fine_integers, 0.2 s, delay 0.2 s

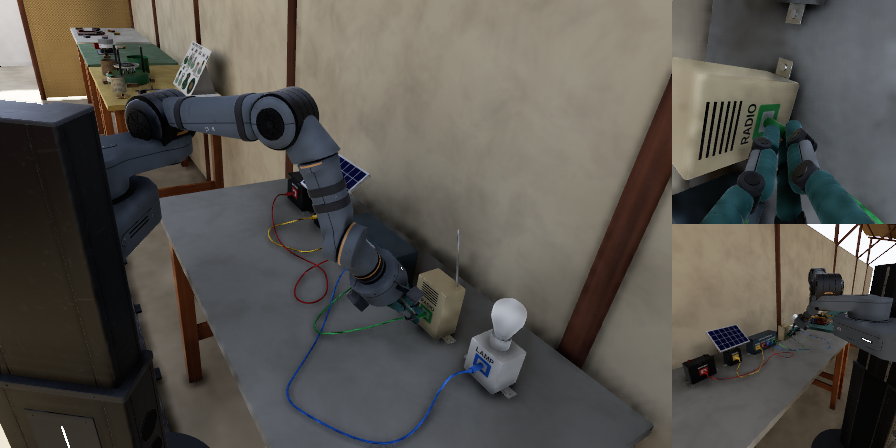R 146 -630 56, 36 -54 -76, -93 -15 -33, 9. Base. Camera -637 -494 690, 87 6 -48, 10 -99 7
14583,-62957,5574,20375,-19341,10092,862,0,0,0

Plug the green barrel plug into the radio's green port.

15453,-63790,5626,20344,-19182,10375,39,1,-1,7
